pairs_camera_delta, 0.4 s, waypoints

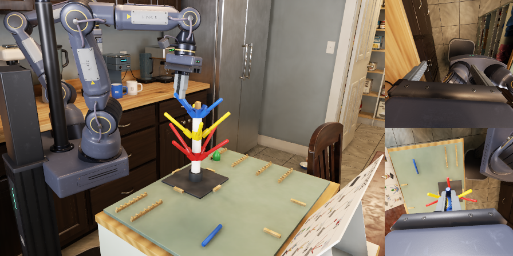R -40 -105 965, -13 97 20, -77 -23 60, 11. L -464 -344 1461, -2 94 33, 67 26 -70, 110. Base. Camera 580, 2 -94 -33

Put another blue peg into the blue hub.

R: position x=+10 y=+10 z=+16 rotation rx=+0.0 ry=+0.0 rz=+0.0 grip=-11 | L: position x=+0 y=+0 z=+0 | base forward=+0 left=+0 turn_left=+0.0
